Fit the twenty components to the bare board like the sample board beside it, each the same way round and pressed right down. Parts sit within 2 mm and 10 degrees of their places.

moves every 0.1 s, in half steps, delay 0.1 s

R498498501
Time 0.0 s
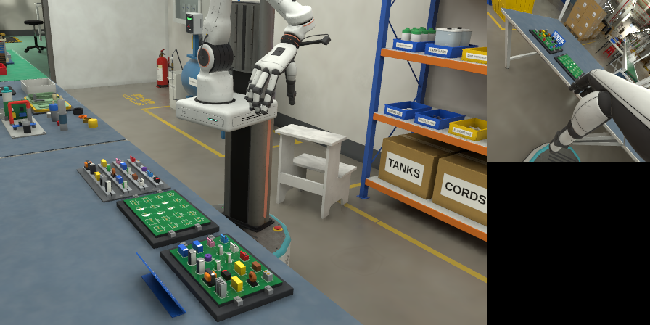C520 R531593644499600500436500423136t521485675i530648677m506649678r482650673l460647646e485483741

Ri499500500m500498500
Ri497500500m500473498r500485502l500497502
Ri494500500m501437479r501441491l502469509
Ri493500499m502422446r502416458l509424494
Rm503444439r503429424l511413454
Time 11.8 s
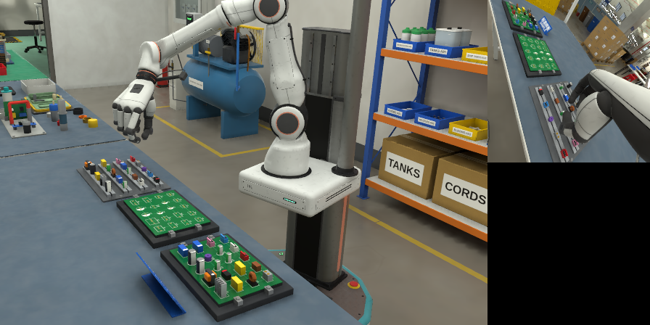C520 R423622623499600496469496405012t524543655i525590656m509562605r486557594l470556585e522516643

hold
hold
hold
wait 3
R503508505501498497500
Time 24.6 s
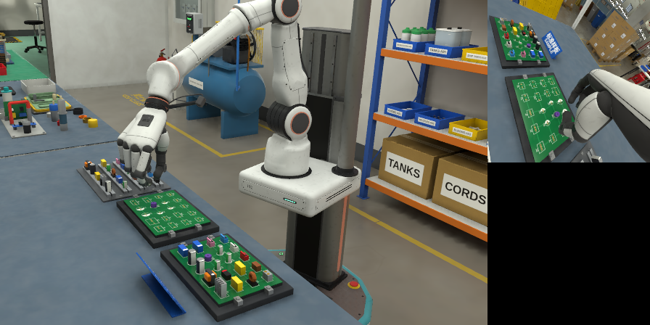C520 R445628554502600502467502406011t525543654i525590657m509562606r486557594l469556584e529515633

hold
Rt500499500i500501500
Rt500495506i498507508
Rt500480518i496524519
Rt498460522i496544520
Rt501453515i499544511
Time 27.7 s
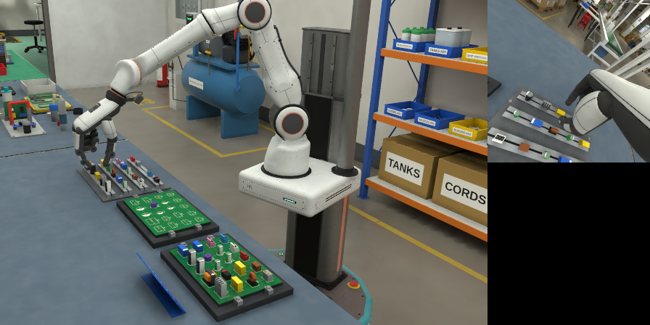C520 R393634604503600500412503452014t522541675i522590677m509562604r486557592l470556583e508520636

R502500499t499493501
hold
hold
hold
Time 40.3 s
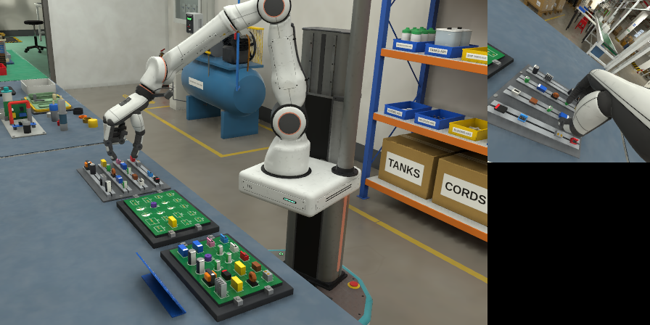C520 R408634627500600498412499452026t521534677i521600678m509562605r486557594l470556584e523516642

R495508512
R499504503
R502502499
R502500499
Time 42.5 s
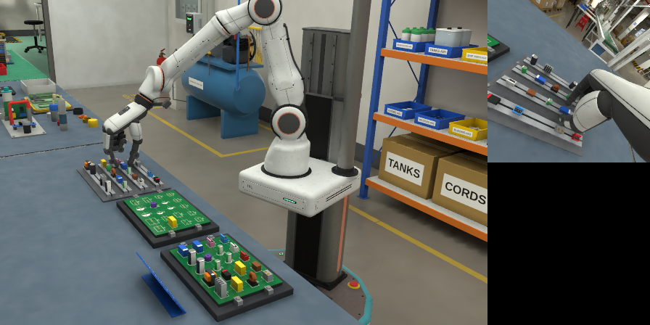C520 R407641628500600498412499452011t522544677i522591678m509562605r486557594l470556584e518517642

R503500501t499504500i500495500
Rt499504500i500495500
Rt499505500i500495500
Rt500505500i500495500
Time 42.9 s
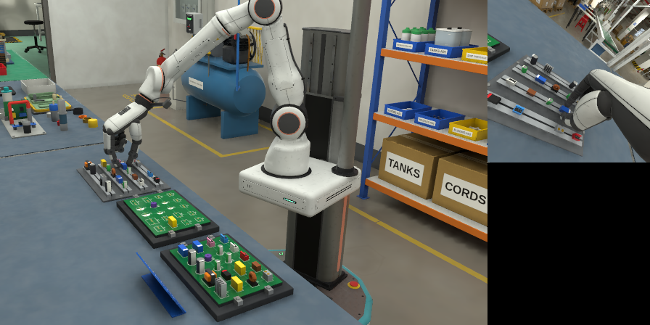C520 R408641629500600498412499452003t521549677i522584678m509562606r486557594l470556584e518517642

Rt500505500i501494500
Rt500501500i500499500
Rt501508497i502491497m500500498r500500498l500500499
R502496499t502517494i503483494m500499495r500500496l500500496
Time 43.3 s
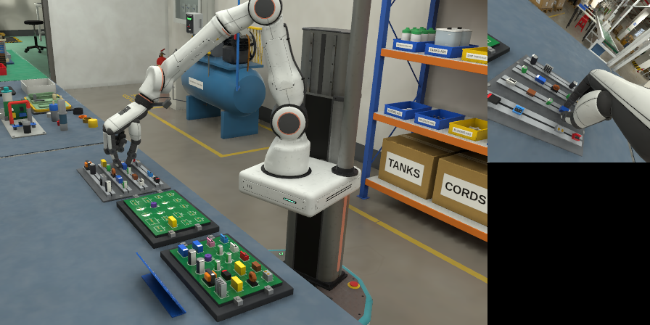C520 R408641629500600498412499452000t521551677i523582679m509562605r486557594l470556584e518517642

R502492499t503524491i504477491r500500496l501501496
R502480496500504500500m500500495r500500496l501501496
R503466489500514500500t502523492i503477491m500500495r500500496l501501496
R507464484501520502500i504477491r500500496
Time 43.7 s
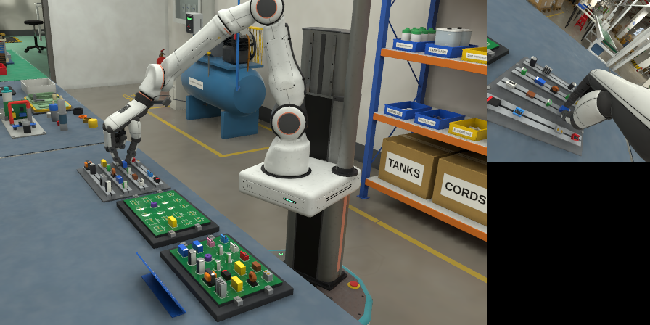C520 R408637628500600498410499456000t521553676i523581678m509562599r486557588l470557579e522516642

R508476482503522501500m500500496r500501496l500501497
R508490482502522499500t503523492m500500496r500501496l500501497
R506494483500522500500
R507494484500522500500m500500496r499501496l500501497
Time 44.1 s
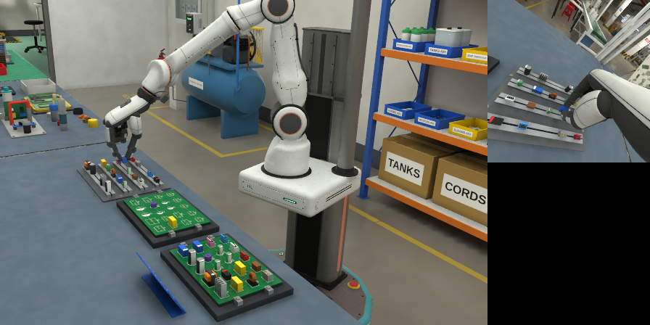C520 R409634624499600499404499472000t521553676i524581678m509562594r486558583l470558575e528515640

R508494482500522500500
R506494483500522500500m500501497r499502498l500501498
R506498483500522500500
R506500483500520500500m500502498r500502499
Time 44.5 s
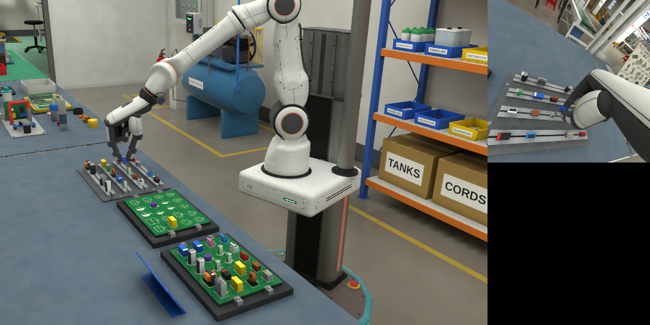C520 R411633620499600499401499488000t521553676i524581678m509563591r486559581l469559573e531515639

R506498483500520500500
R507498484502520499500r500502499
R505498485502520499500
R505500485500520500500
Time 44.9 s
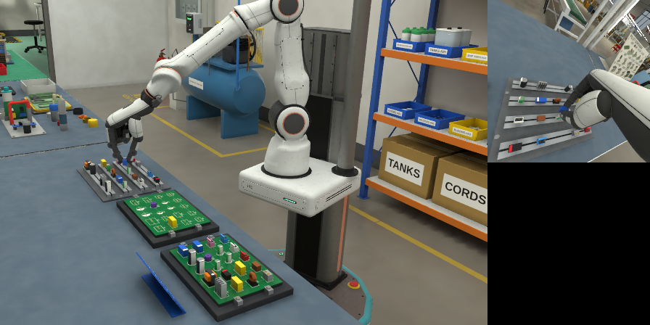C520 R412633617499600500400499503000t521553676i524581678m509564589r486561580l469559572e532515638

R505500484500520500500
R505498484500522500500
R508498477500530500500
R512500468502542499500
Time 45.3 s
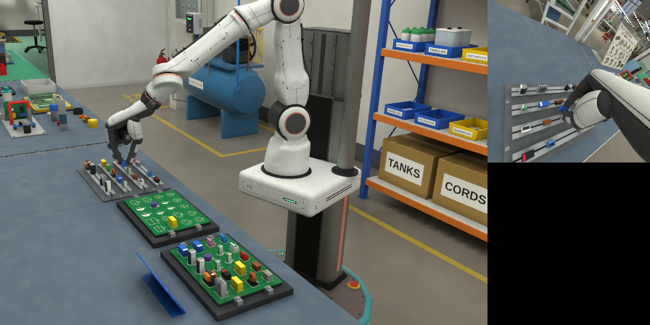C520 R413633613499600500402499521000t521553676i524581678m509564589r486561580l469559572e531515637

R514500460503552501500
R516500452503558501500t504522492
R519500445502568499500
R522502437501578497500
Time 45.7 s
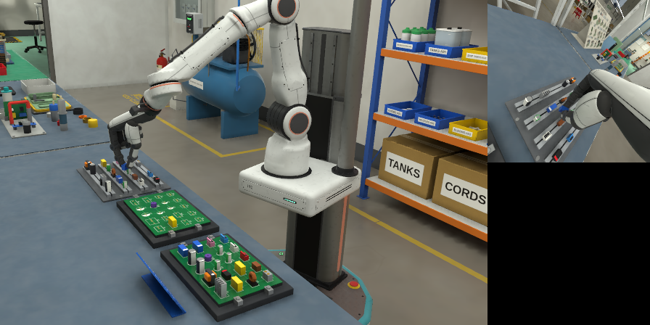C520 R416633603498600502421497561000t522553676i524581678m509564589r486561580l469559572e524516631

R522504434501584497500
R524504433501584497500
R525504431500586496500
R525504431498588497500
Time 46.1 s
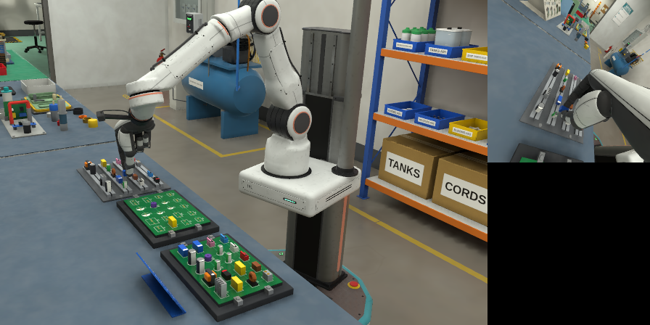C520 R421632589498600504472496596000t522553676i524581678m509564589r486561580l469559572e509524615

R525504431498588497500
R525504431498590497500
R523504432498588497500
R523502432496588498500
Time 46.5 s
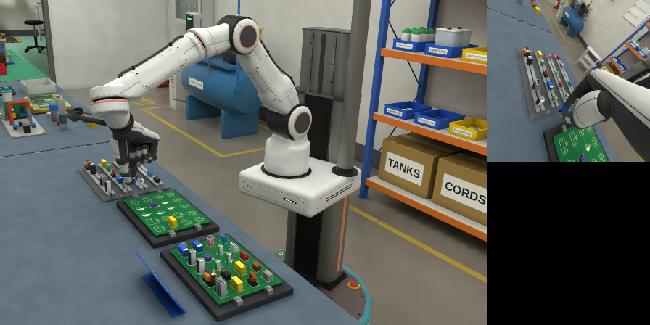C520 R426633574499600505538495592000t522553676i524581678m509564589r486561580l469559572e494538602

R522502434496586498500
R523504439496580498500
R518510451495564498500
R512510465495546498500
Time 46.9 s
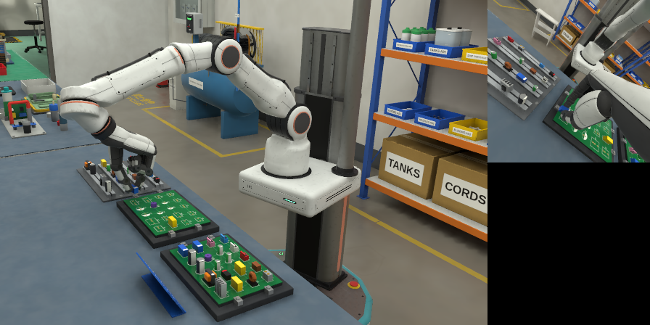C520 R430634562501600506582496557000t522553676i524581678m509564589r486561580l469559572e485549597

R506510483495526498500
R502510492495512498500
hold
R503502501
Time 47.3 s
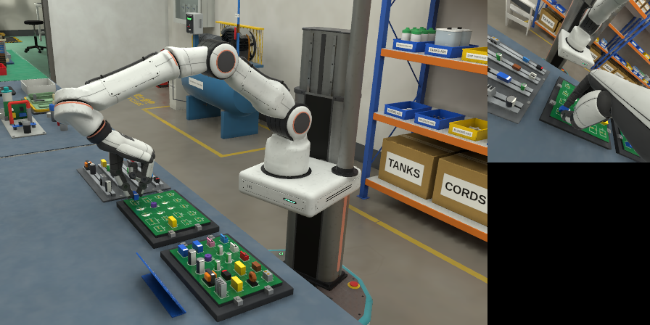C520 R431636559502600504589496546000t522553676i524581678m509564589r486561580l469559572e483550597

Rt505522492
hold
hold
R500498500
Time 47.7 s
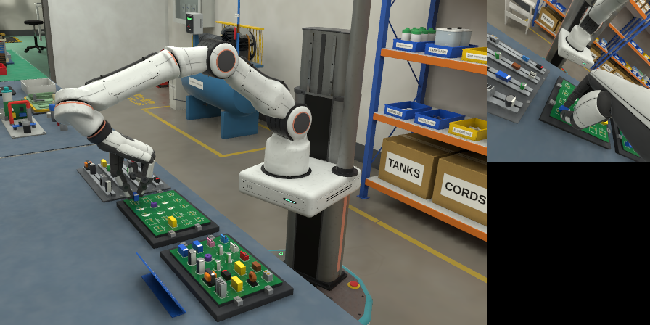C520 R431636559502600503589497546000t523553676i524581678m509564589r486561580l469559572e484550598

hold
hold
hold
R498500501500496500500
R497502499500494500500
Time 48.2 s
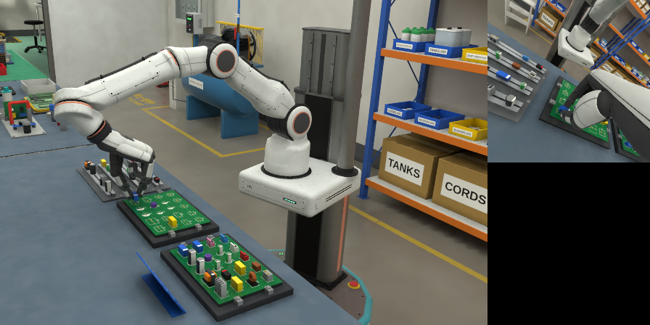C520 R431636559502600503588497547000t523553676i524581678m509564589r486561580l469559572e483550597

R500502500500496500500
R501502502
R501504502
R501506502
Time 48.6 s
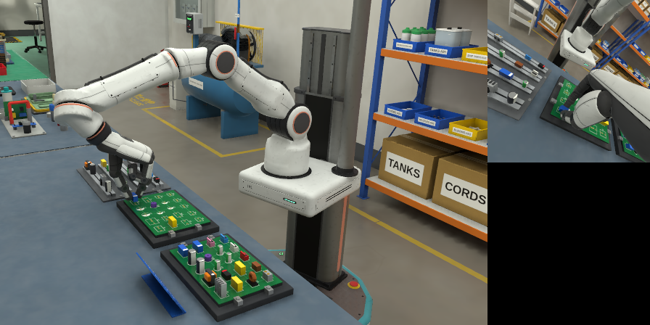C520 R431637558502600503587497548000t523553676i524581678m509564589r486561580l469559572e483551597

hold
R500502500
hold
hold
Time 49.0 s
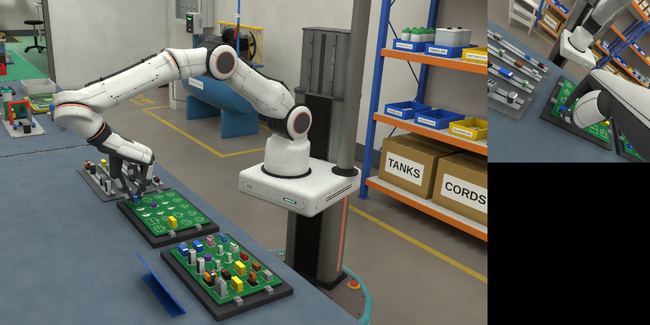C520 R431638558502600503587496548000t523553676i524581678m509564589r486561580l469559572e483551597

hold
R498506501
R498510501
R498512501
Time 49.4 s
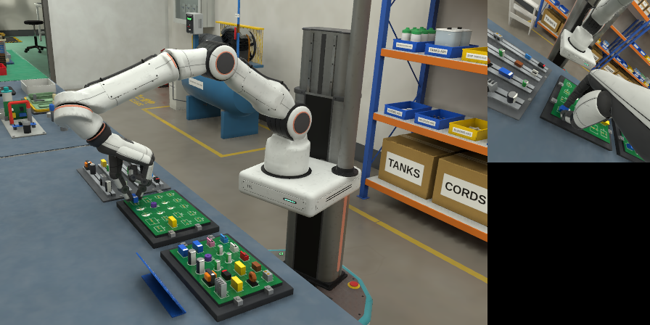C520 R431638558502600503587496548000t523553676i524581678m509564589r486561580l469559572e483551597

R497514499
hold
Rt501522492
hold
hold
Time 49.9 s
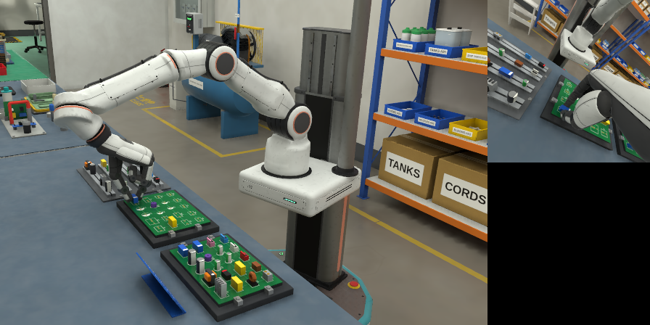C520 R431638558502600503588496548000t522554676i524581678m509564589r486561580l469559572e483552597

R499518498t503533486i505466484
R499522498t504538483i506461481
R499524498t504539482i507460480
R498526497
R498526497
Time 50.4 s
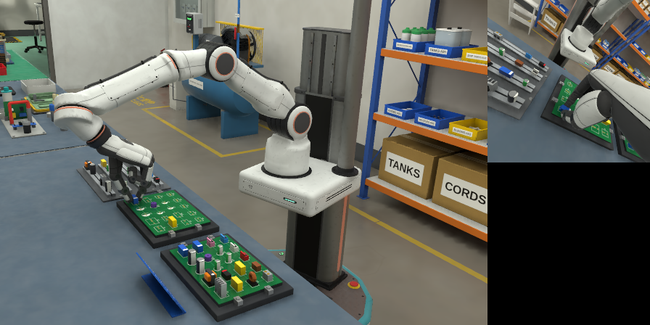C520 R430639559502600504588496548000t522555676i523581678m509564589r486561580l469559572e482552596

R497524495
hold
hold
R499512498t502520493i504479492
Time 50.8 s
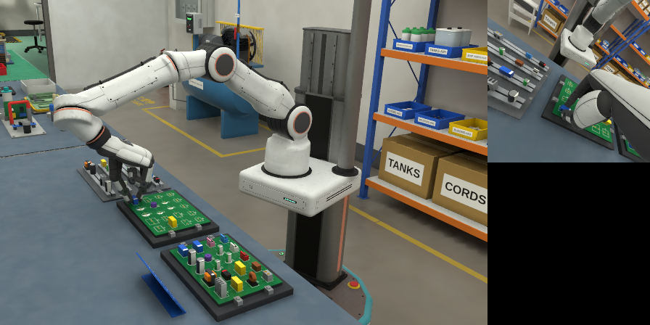C520 R430639559502600504588496548000t522555676i523582678m509564589r486561580l469559572e482553596

R501500502t500501500i500499500
R501498502t500499500i500501500
R501498502t500499500i499501500
R501494502t500499499i499501499
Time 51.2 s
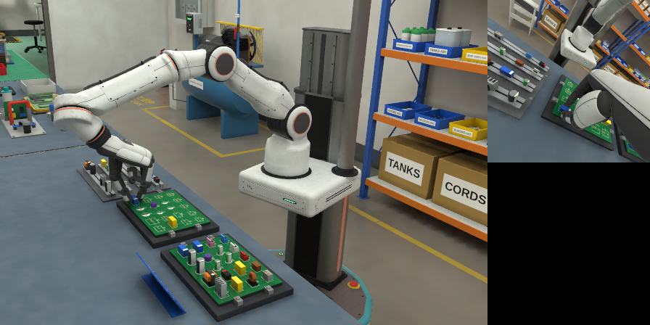C520 R430639559502600503587496549000t522552676i523584679m509564589r486561580l469559572e483552597

R501488502t500498499i499502499
R499476503t500490500i499508499m500498504r500497504l501498504
R494466510t500484501i499515500m500499505r500496505l500498504
R483470523t500484501m500498511r500497509l501498508
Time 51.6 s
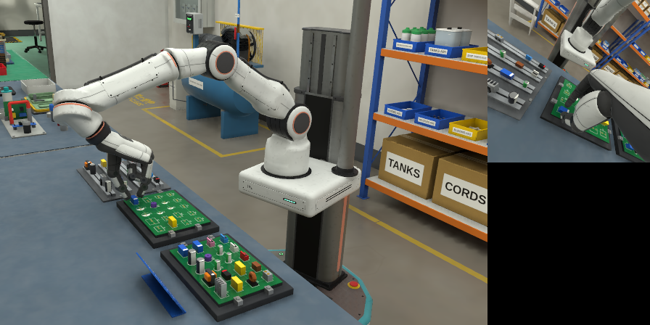C520 R430635559502600503587497549013t521543676i522592678m509563593r486558583l469557575e483550598

R471482537499500503500i500507500m500501507r500500506l501499506
R455492555t500496500m500501506r500500504l501500505
R447496569498500504500m499500503r500500503l500500502
R440500576498500504500m499500503r500500503l500500503
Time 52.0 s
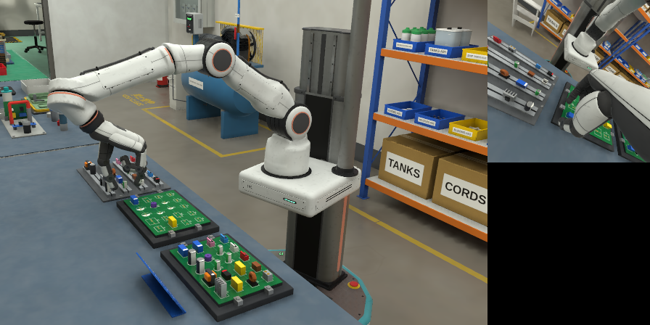C520 R420632570500600502587499549026t521534676i522599678m509563601r486557590l469556582e480550603

R437500579498500505500m500500503r500500503
R435500580498500505500m500500503r500500503
R440500573498502505500l501499501
R451500560m500500502
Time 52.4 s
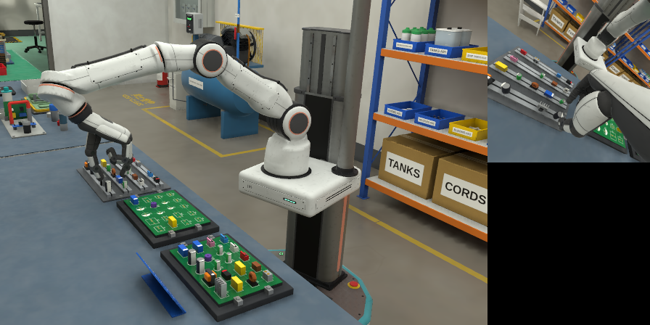C520 R407633587498600499588502548026t521534676i522599678m509562604r486557594l469556584e474552610

R464500546500500504500m500500501
R479500528
R491498512
hold
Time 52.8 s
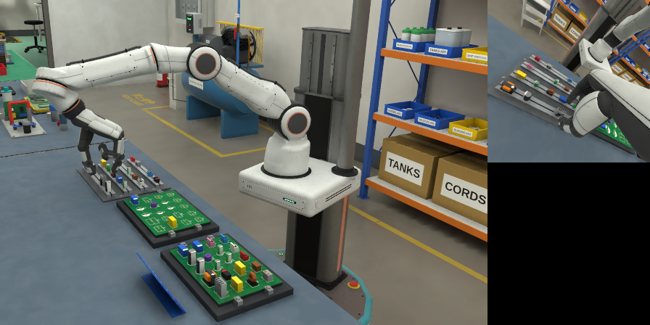C520 R401633593496600499588504548026t521534676i522599678m509562605r486557594l470555585e472555612

hold
hold
hold
hold
hold
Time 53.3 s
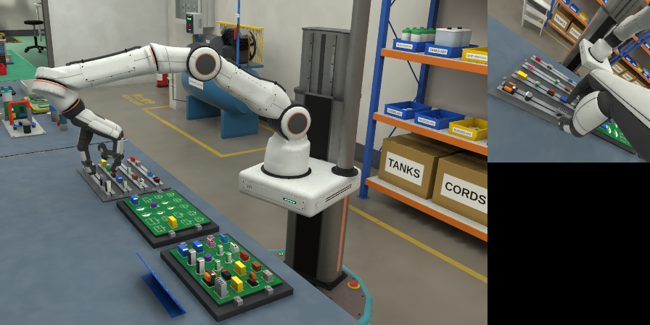C520 R401633593496600500588504548026t521534676i522599678m509562605r486557594l470555585e472555612

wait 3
R501510502t500504500i500497500
R501522502
R503526501t500504500i500497500
R502522499t500504500i499496500
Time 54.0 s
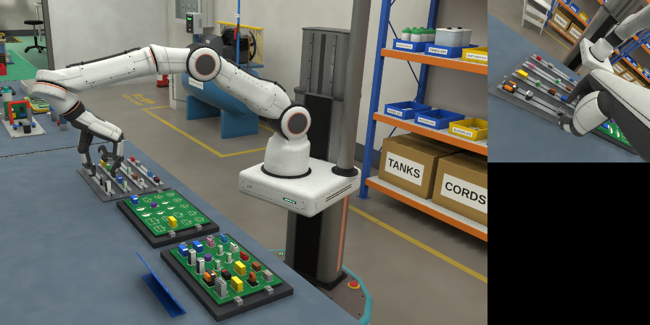C520 R401636593496600500588504548022t521537676i522597678m509562605r486557594l470555585e471555612

R502512499
Rt500503500i500496500
Rt500503500i500496500
Rt500503500i500496500
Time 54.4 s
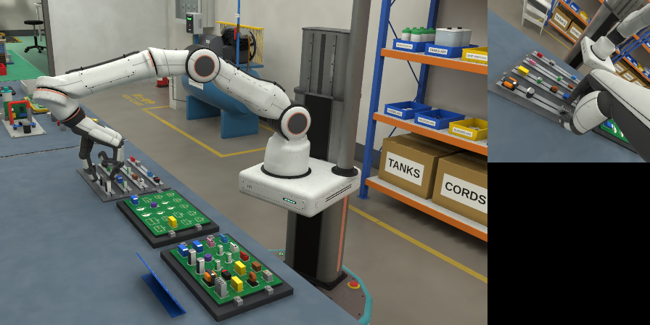C520 R401639593496600500588504548016t522541676i522594678m509562605r486557594l470555585e471556612

Rt500503500i500496500
Rt500503500i500495500
Rt499503500i500495500
Rt499503500i500495500
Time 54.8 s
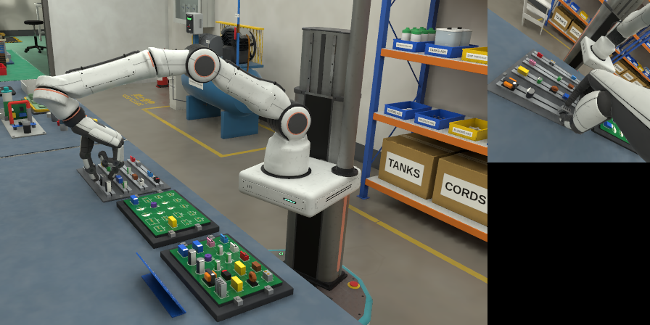C520 R401638593496600500588504548010t522544676i522589678m509562605r486557594l470555585e471556612

Rt500503500i501495500
Rt500504500i500495500
Rt500504500i500495500
Rt500504500i500495500
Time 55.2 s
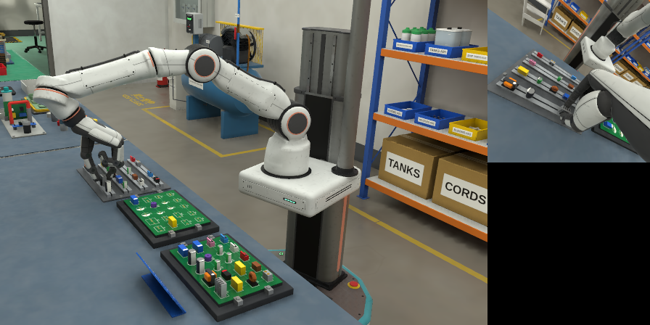C520 R401638593496600500588504548003t521548676i522583678m509562605r486557594l470555585e471556612

Rt500501499i500497499
Rt501510497i502489496m500500497r500500497l500501498
Rt502518494i503482493m500499495r500500496l501500496
Rt502522492i503480492r500500496l501501496
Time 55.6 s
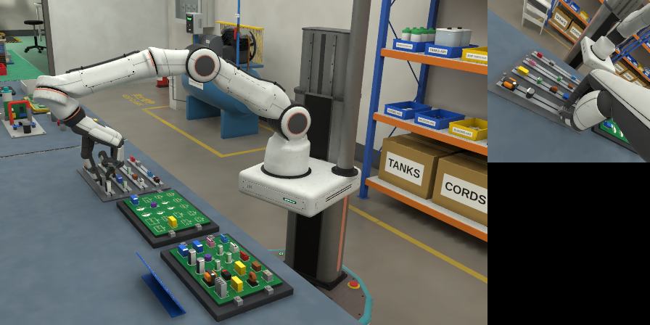C520 R401638593496600499588504548000t521549676i523579678m509562604r486557592l470556583e471556612

Rt502521493m500500495r500500496l501501496
Rt502521493m500500495r500500496l501501496
Rr500500496
R501496502m500500496r500501496l500501497
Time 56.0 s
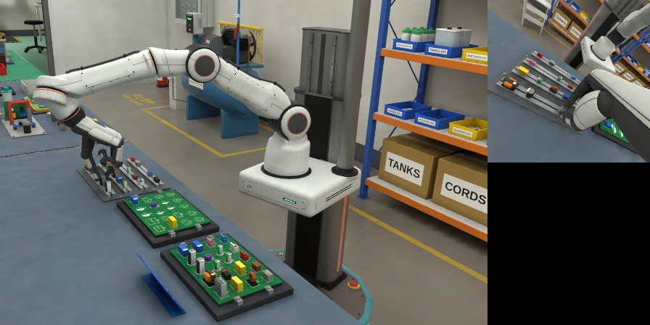C520 R401638593496600499588504548000t521551676i523579677m509562597r486557587l470557578e471556612

R501492502t503521493m500500496r500501496l500500497
R505480497500494500500m500500496r499501496l500501497
R510462490500486500500m500500496r499501496l500501497
R519454477500472500500
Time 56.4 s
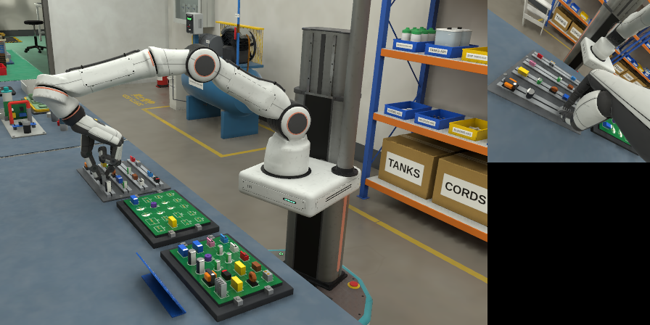C520 R401636593496600499586504551000t521551676i523579678m509562593r486558582l470558574e472554611

R531458462500452500500m500501497r500502498l500501498
R541470447502434499500
R548484438503422501500
R552496434503416501500m500501499r499502499
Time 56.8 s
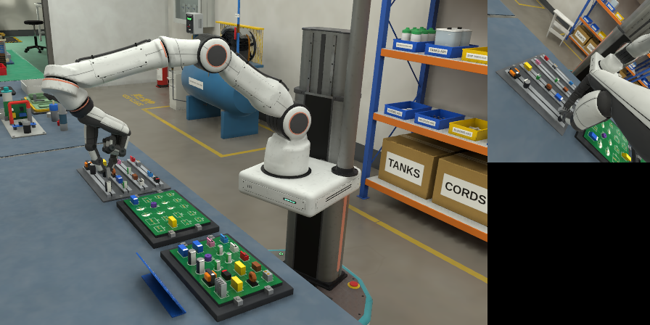C520 R408628583497600497559504580000t521551676i523579678m509563590r486560580l469559572e484543606

R554498433502414499500
R554498433500414500500
R553496431500414500500
R553496431500414500500
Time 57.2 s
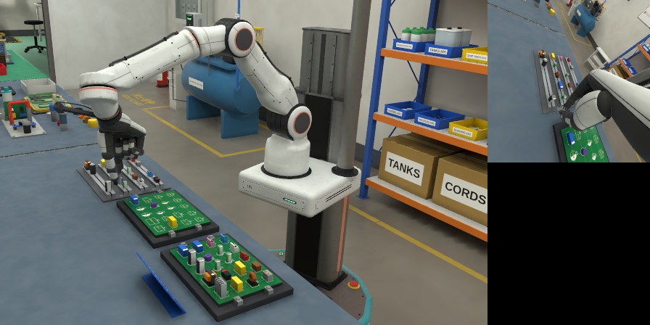C520 R419628569500600497498503600000t521551676i523579678m509564589r485561579l469559572e501532604

R551498432500414500500
R553498431497412499500
R553496431497414499500
R551496432497414499500
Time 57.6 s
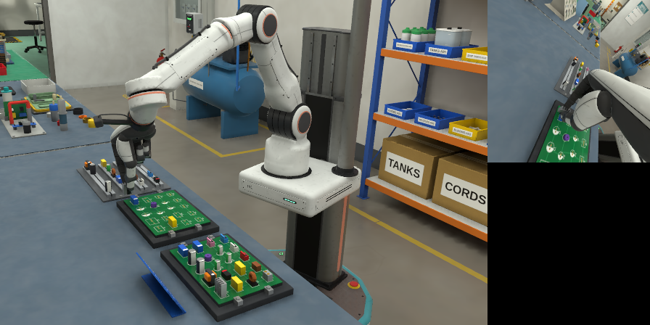C520 R430628554503600498437503577000t521551676i523579678m509564589r485561579l469559572e516524608

R551496432497414499500
R551496432496412500500
R552496434496414500500
R550500435496416500500
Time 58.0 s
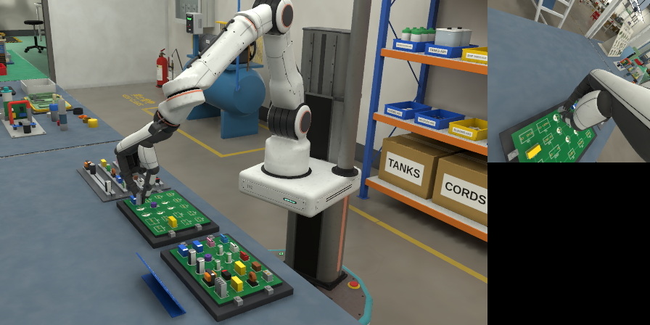C520 R442628538505600501402505522000t521551676i523579678m509564589r485561579l469559572e525519615

R547504437496420500500
R540508445495428498500
R529514458495446498500
R516516475495466498500
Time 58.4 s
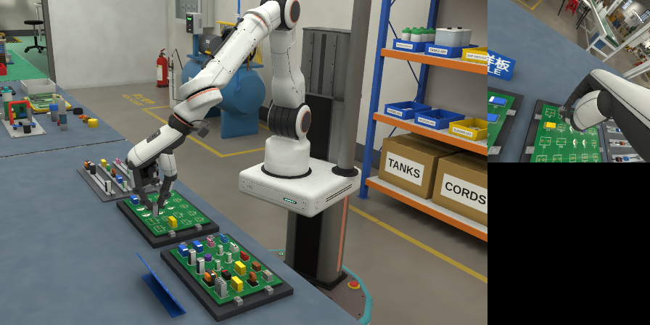C520 R452630525505600504406505465000t521551676i523579678m509564589r485561579l469559572e527518618

R507514489496484498500
R502510499497494499500
R498506501497500499500
hold
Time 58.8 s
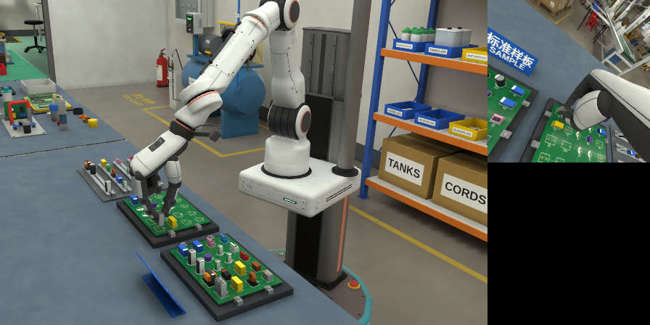C520 R454634523504600503412505454000t521551676i523579678m509564589r485561579l469559572e527518618

hold
hold
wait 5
R500498504
hold
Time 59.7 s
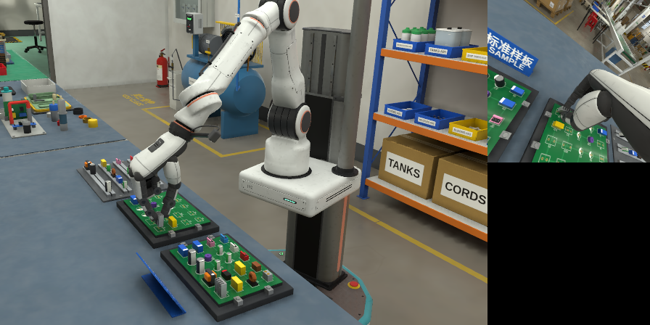C520 R454634523505600502411506455000t521551676i523579678m509564589r485561579l469559572e527518618

hold
hold
R496500500506502494500
R493502499510502490500
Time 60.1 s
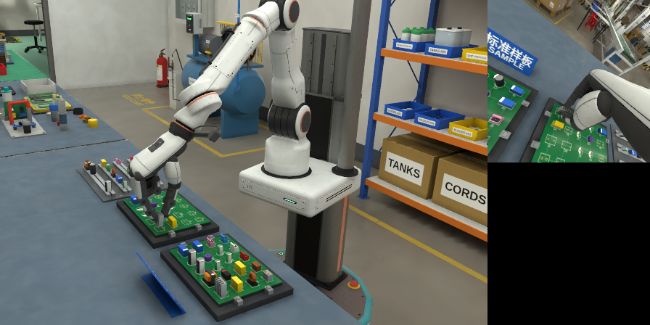C520 R453634523506600504411507455000t521551676i523579678m509564589r485561579l469559572e526518617

R496504500507502492500
R500504500
R501504502
R501506502
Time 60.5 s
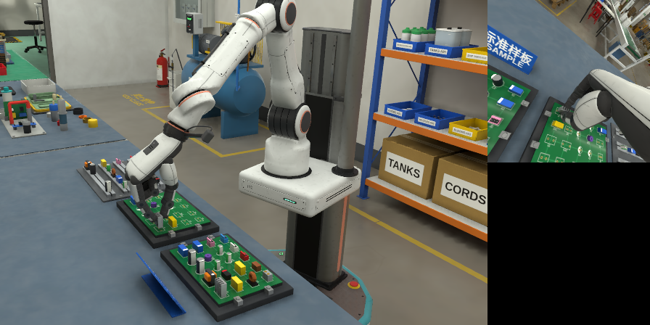C520 R453635523510599507411512456000t521551676i523579678m509564589r485561579l469559572e524519615

R500504504
R500504504t504521493
hold
hold
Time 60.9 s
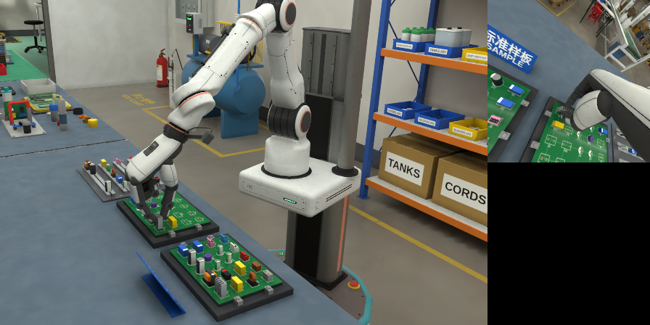C520 R453635523510599507411512456000t521551676i523579678m509564589r485561579l469559572e524519615

hold
R501506502
R501508502
R502510503
R503514505
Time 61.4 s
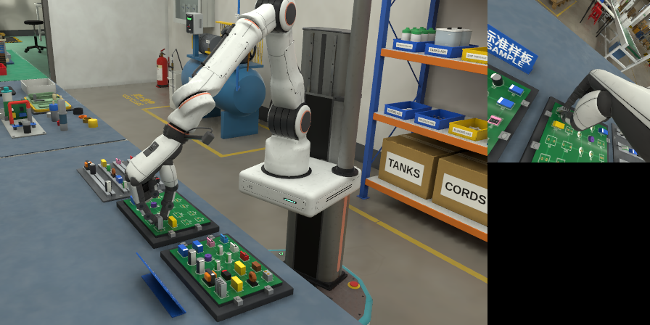C520 R453636523510599507411512456000t521551676i523579677m509564589r485561579l469559572e524519614

R501514506502500499500
hold
hold
hold
